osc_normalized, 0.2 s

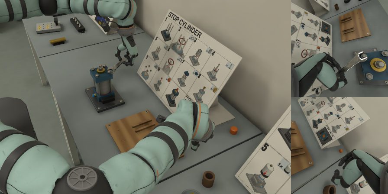R 584 -344 108, 0 0 -100, 94 34 0, 6, tips 15 26 91, 15 53 92, 6 36 62. L 554 111 129, -35 35 -87, -49 72 49, 3, tips 15 -26 91, 16 -46 91, 5 -38 53. Camera 221 -711 687, 36 68 -64, 88 -47 0

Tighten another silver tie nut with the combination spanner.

[0.000, 0.000, 0.000, 0.000, 0.000, 0.000, 0.85, 0.000, 0.000, 0.000, 0.000, 0.000, 0.000, 0.000, 0.000, 0.000, 0.000, 0.004, 0.001, 0.000, 0.000, 0.000, 1.00, 0.000, 0.000, 0.000, 0.000, 0.000, 0.000, 0.000, 0.000, 0.000]
